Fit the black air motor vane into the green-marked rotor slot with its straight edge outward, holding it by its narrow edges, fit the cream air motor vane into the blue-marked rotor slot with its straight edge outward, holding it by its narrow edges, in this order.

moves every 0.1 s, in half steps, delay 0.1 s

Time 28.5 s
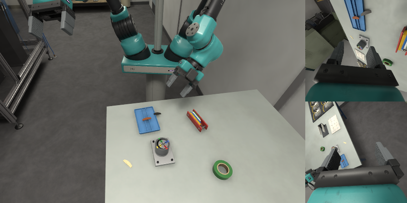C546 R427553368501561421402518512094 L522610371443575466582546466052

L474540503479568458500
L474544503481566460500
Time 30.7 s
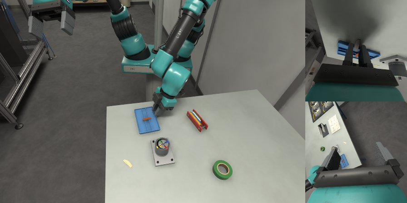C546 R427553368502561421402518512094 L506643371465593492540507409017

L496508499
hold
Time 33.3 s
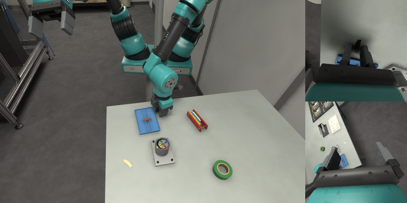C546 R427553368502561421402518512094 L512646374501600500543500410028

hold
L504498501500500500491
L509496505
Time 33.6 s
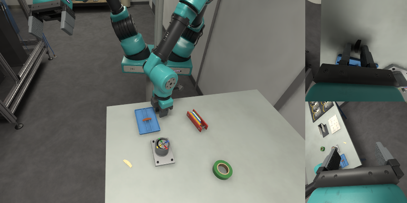C546 R427553368502561421402518512094 L513646374501600500543500410027

L515496508
L520498512
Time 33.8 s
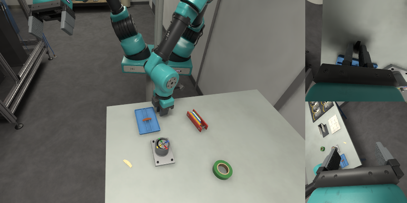C546 R427553368502561421402518512094 L514646375501600500543500410019

L522500511
L517502508
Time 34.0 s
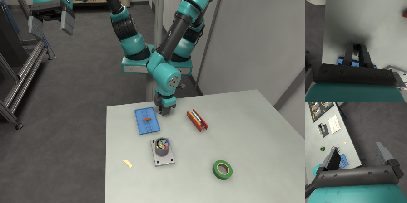C546 R427553368502561421402518512094 L516645376500600500543500410019

L511504505
L506504503
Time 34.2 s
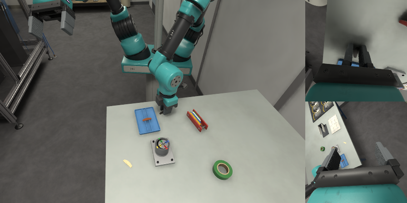C546 R427553368502561421402518512094 L518646377500600500543500410019

hold
hold
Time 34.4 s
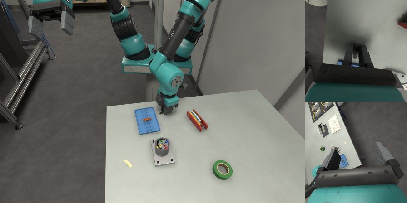C546 R427553368502561421402518512094 L518646377500600500543500410019

L500502500500502500490
hold
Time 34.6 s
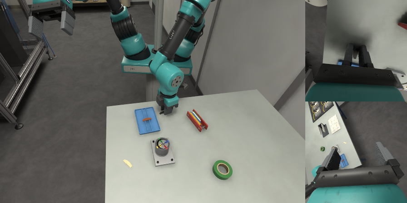C546 R427553368502561421402518512094 L518646377500600500543500410015

hold
hold
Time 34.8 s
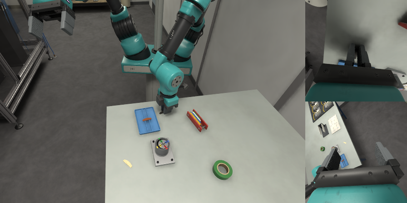C546 R427553368502561421402518512094 L518646377500600500542500409011

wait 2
L500484498496500502500
L499464496494498503500
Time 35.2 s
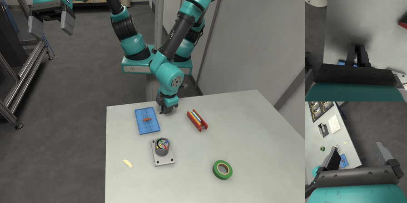C546 R427553368502561421402518512094 L518646377500600500542500409011

L497434488493488507500
L493414479492474515500
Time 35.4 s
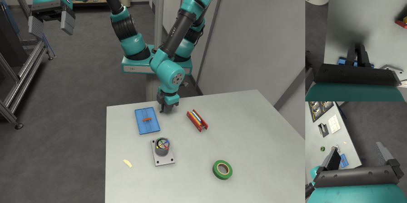C546 R427553368502561421402518512094 L518641376499600498544498410011

L492412471502448528500
L488426465513426539500
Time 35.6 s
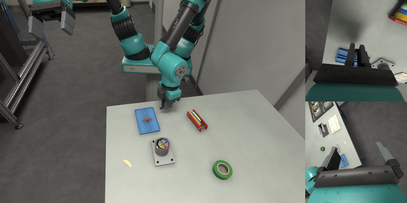C546 R427553368502561421402518512094 L517631374492599494556500417011

L488444465524420543500
L488458469530424545500
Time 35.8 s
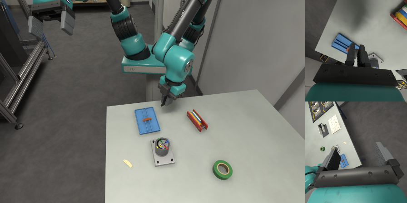C546 R427553368502561421402518512094 L516623370477597496577516438011

L488466469534426548500
L486470470537428550500
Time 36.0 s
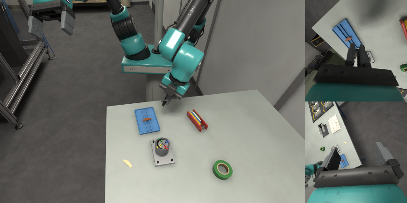C546 R427553368502561421402518512094 L514619366461592499587536466011

L488476469541432551500
L488478467543434555500
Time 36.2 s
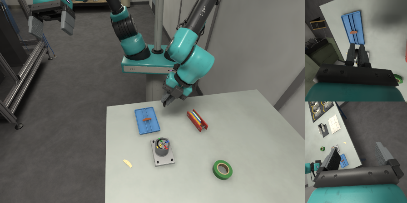C546 R427553368502561421402518512094 L513616364449586499585551488011

L490480467548436556500
L490482467550440558500
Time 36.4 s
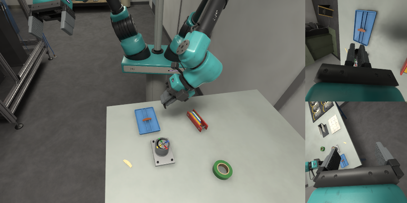C546 R427553368502561421402518512094 L511613359429571496568569526011

L492486467550446558500
L493488465552446562500
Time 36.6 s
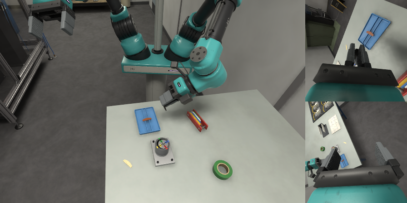C546 R427553368502561421402518512094 L510611356417556492544573553011

L493490465552448562500
L496496466554452562500
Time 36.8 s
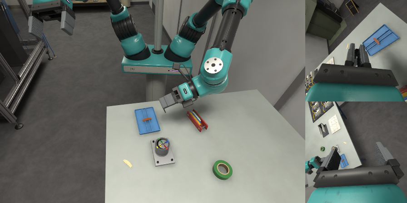C546 R427553368502561421402518512094 L509610353411543486522569569011

L497502464556452563500
L497506464554454564500
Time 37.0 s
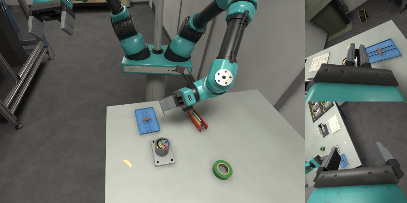C546 R427553368502561421402518512094 L508609348406522473487550586011

L500518466552458560500
L500526470543466549500
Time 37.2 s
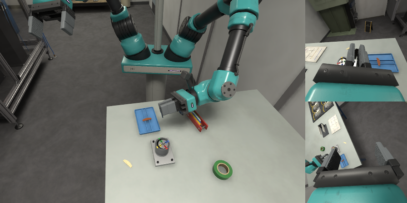C546 R427553368502561421402518512094 L508609344409508460463526589011

L501532480528478531500
L499530492514492512500
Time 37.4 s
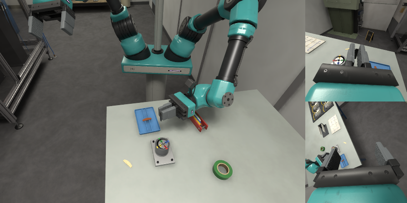C546 R427553368502561421402518512094 L508611341413501452452509587011

L500518498504498503500
hold
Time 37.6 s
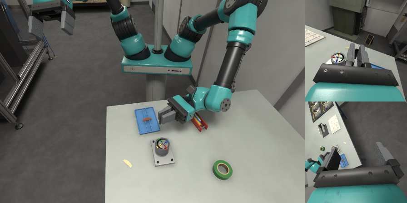C546 R427553368502561421402518512094 L508615340414500448448501586011

hold
hold
